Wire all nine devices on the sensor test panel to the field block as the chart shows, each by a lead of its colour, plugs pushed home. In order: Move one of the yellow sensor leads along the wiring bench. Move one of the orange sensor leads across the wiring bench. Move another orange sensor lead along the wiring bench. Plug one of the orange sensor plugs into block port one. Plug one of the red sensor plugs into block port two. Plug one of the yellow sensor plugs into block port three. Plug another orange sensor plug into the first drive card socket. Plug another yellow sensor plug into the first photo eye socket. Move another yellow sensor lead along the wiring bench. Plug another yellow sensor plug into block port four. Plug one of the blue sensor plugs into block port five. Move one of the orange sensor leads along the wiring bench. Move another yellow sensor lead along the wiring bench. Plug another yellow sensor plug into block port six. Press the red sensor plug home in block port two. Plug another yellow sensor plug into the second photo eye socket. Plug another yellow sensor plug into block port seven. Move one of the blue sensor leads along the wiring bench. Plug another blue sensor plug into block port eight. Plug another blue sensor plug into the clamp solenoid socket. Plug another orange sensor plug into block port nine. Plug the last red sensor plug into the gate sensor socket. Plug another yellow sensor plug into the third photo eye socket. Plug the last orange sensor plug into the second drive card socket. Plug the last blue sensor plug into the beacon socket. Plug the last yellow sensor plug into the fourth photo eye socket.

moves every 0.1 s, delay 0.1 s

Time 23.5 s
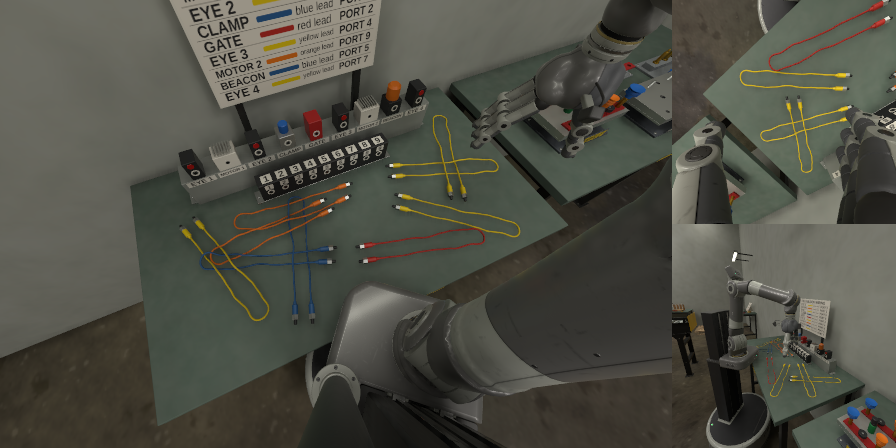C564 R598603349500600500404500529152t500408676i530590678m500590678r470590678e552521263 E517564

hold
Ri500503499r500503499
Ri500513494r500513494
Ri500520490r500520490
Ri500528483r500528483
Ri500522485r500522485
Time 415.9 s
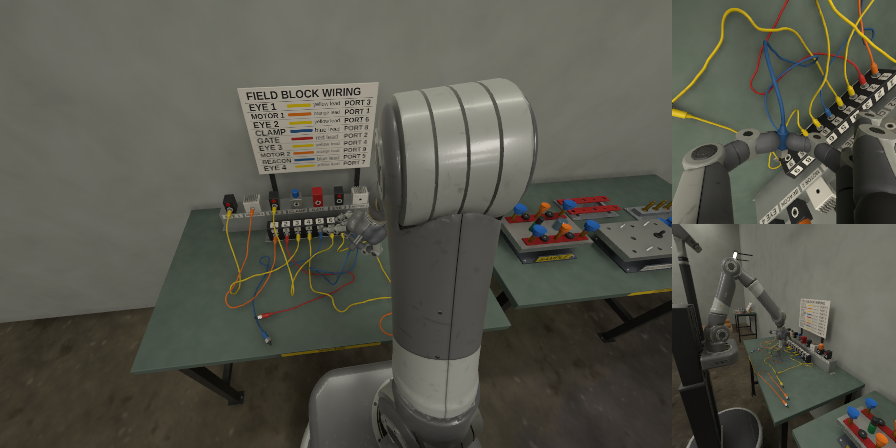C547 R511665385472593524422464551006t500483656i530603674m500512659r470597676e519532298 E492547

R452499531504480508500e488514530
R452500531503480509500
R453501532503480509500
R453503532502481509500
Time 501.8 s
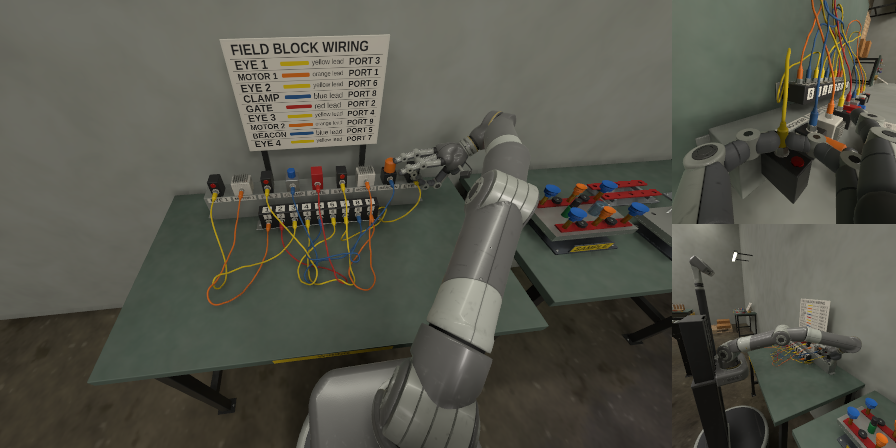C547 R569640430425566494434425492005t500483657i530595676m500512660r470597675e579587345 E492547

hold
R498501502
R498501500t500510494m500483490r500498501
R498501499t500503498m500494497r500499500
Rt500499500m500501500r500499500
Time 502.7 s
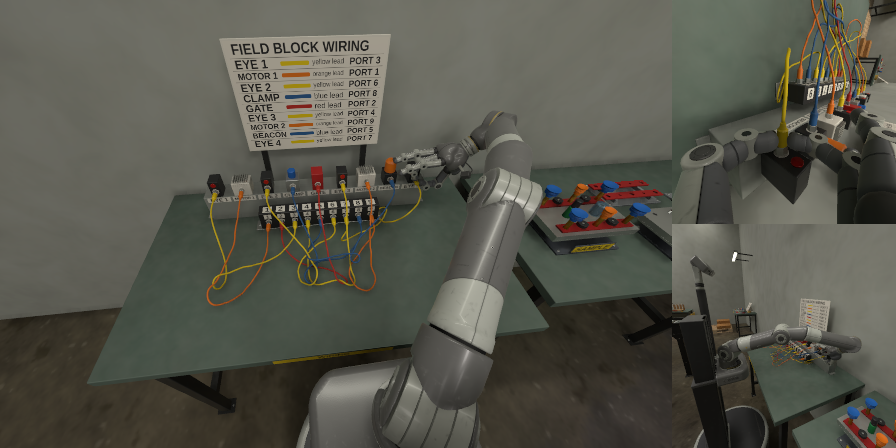C547 R569640429425566494434425493012t500480657i530595676m500515660r470599675e579585343 E492547

Rt500493500i500517491m500508500r500518488
Rt500497500i500517490m500505500r500519487
Ri500516489r500518487
Ri500513490r500511492
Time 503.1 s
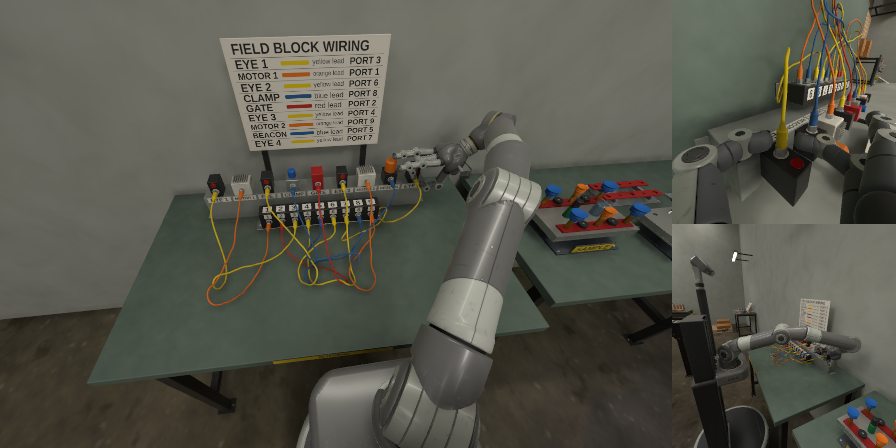C547 R568640429425566494434425493025t500474657i530615665m500522660r470618662e579585343 E492547

Rt500501501i500509492
hold
R502498498i500503498r500501499
R505495495
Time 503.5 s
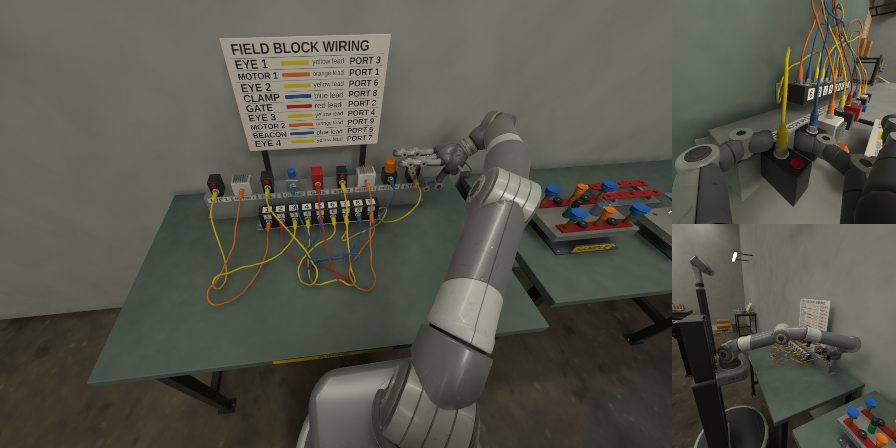C547 R569640428426567494434425493024t500475658i530624657m500522660r470623659e579585343 E492547

R508491488500500498500
R509487481500500495500t500496500m500505500e503470481
R508484472501500491500t500487501m500513501e504456469
R507483464501500488500m500512502e503448459
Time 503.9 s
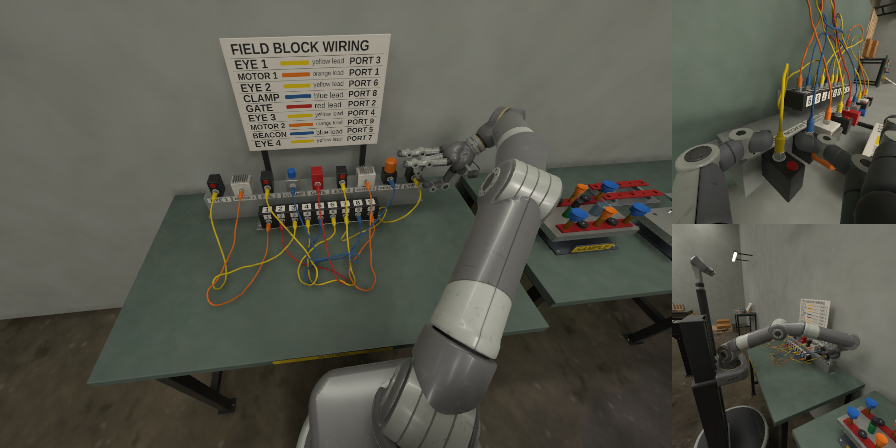C547 R572636422429570494430429493028t500474658i530625657m500525660r470623659e580577338 E492547

R506482457501499486500t500491501e500447451
R505483453502499484500e495448447
R505485449502499483500e492452443
R505485447501500483500m500501500e489459441
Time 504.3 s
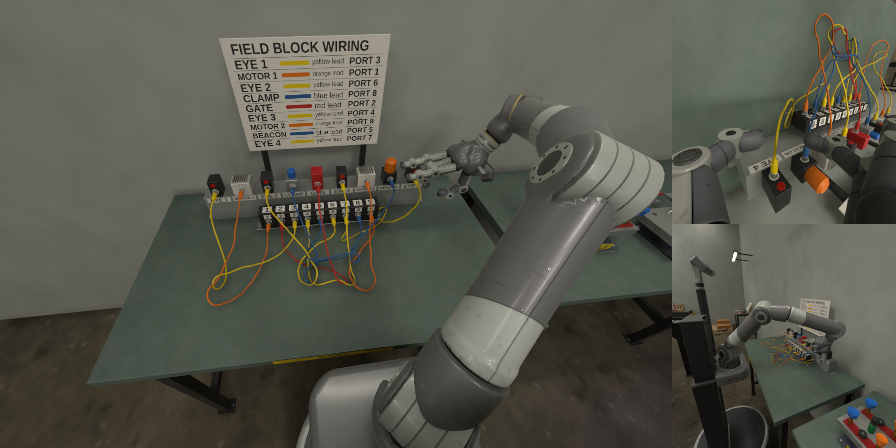C547 R575628399449586497414449491049t500463659i530625657m500535662r470623658e579548310 E492547

R506486448501500483500e481464445
R506487451501499484500e468466453
R504490462500499488500
R502493475499500492500
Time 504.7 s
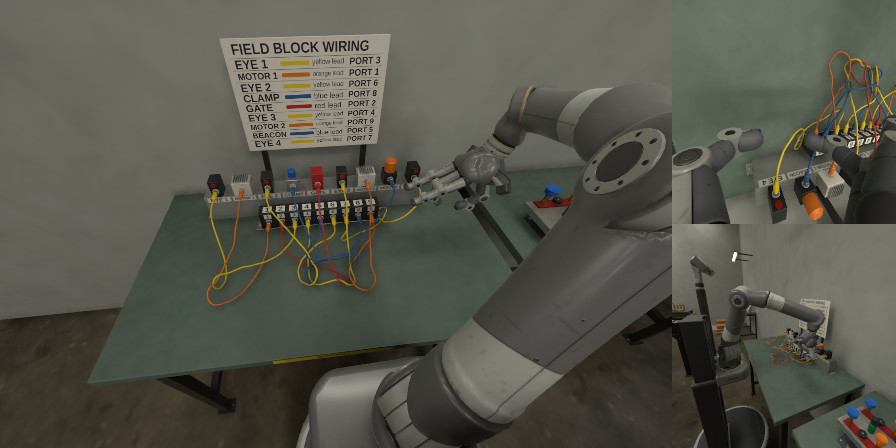C547 R577624380469595499405469490050t500462659i530625657m500535662r470623658e570536292 E492547

R502496487499500496500
hold
hold
hold
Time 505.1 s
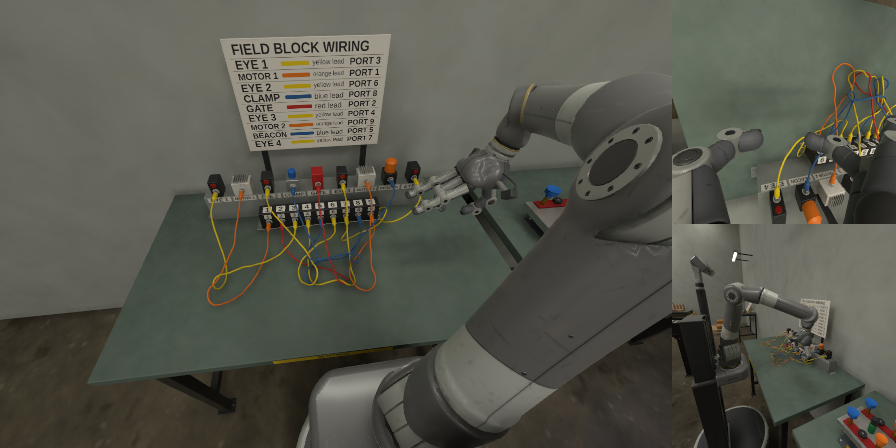C547 R578622375474597499404474490050t500462659i530625657m500535662r470623658e562532286 E492547

hold
R500500500
hold
hold
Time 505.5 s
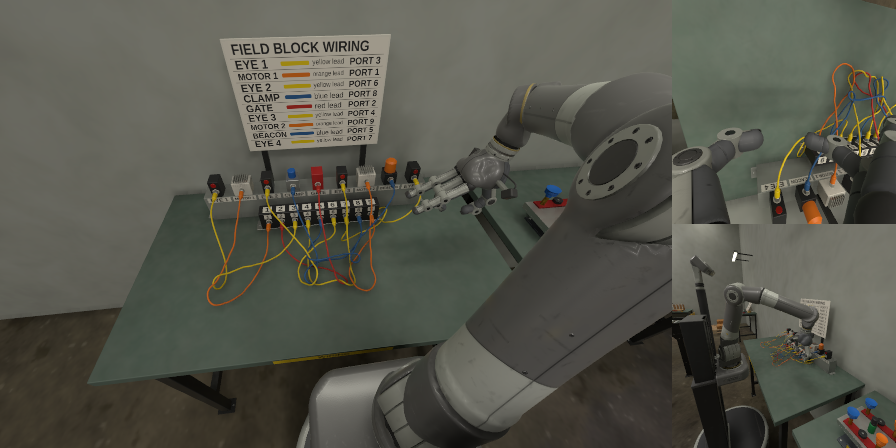C547 R578622375474597498404474490050t500462659i530625657m500535662r470623658e562532287 E492547

hold
hold
hold
hold
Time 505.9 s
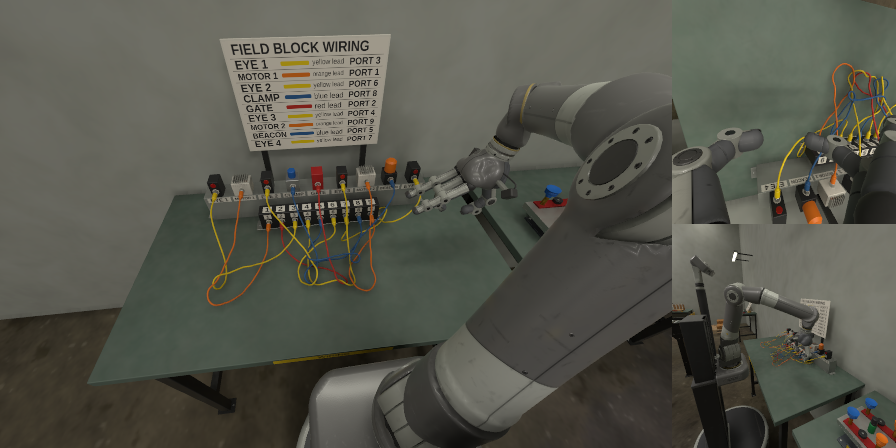C547 R578622375474597498404474490050t500462659i530625657m500535662r470623658e562532287 E492547

done
